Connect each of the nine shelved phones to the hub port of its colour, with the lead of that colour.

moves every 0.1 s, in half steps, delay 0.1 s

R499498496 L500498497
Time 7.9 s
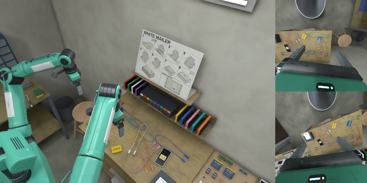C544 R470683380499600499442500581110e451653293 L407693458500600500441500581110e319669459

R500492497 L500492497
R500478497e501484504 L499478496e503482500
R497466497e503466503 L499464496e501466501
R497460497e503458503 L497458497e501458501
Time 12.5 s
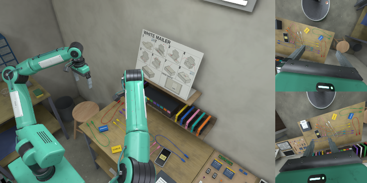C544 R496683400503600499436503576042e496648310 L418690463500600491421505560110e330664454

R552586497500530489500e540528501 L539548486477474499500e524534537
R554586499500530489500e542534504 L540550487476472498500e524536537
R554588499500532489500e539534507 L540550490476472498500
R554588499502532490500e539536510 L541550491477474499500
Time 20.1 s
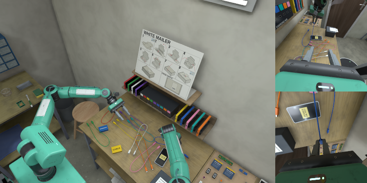C544 R560779405535594500554480582011e539706316 L477759454564547439431500427051e348730485

R474438519525472501500
R474438519524472502500
R474438519524472502500
R473438518525472501500
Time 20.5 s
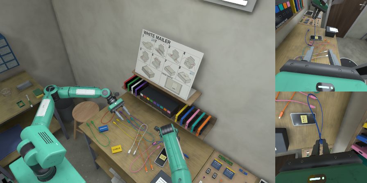C544 R554765410531592525536464586011e539703305 L477759454564547439431500427051e348730485

R473436518525474501500
R471434516525474501500e500500465
R470434518525472501500
R470436518525472501500
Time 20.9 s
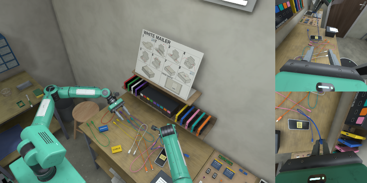C544 R548751414523585548518448583011e539704296 L477759454564547439431500427051e348730485

R471436516525472501500
R471436516525472501500
R468434516525472501500
R468434516524472502500
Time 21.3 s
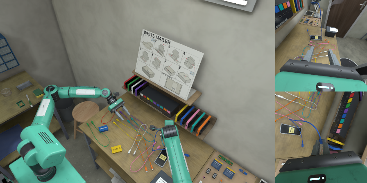C544 R542737418510573567501432574011e540706289 L477759454564547439431500427051e348730485

R470434515524472502500e502510493
R470434515527472502500e503514494
R469432513527472502500e504516499
R469434513525472501500
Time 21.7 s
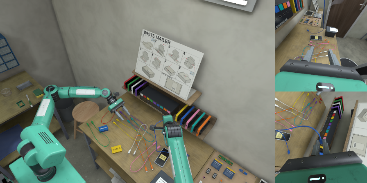C544 R535723422493559580487419558011e540709287 L477759454564547439431500427051e348730485

R469434513525474501500
R469434513525474501500
R469434510525472501500
R469434510523474501500
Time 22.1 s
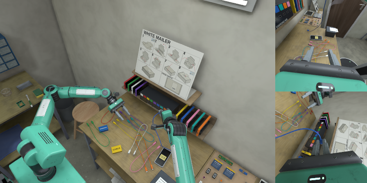C544 R528708425475543587477410538011e541713288 L477759454564547439431500427051e348730485

R474436508520478501500
R479440506517482500500
R486444502510490502500e499492523
R492448500504496502500e497480517
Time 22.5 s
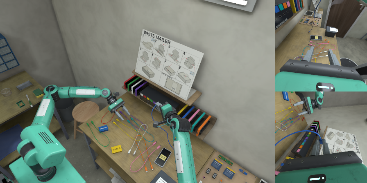C544 R524695427461530587473406521011e543717294 L477759454564547439431500427051e348730485

R494452497501498499500
R497462500
R497472500
R499482499
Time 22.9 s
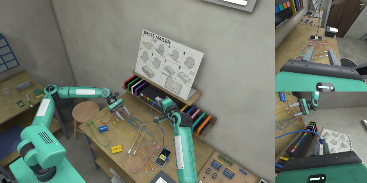C544 R523686427460530587473406520011e542712297 L477759454564547439431500427051e348730485

hold
hold
R499498499
hold
